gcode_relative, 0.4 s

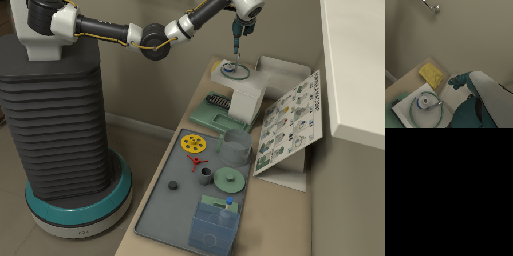R 649 -229 1123, 10 6 -99, 39 91 10, 96, tips 15 -12 123, 24 106 124, 6 106 125, -10 41 66, -21 39 60. Base. Camera 158 -1181 1633, 27 69 -67, 96 -27 11

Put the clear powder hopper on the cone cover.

G91 G1 X-5.5 Y-61.8 Z-37.8 A4.9 B3.0 C-15.4 S96.0
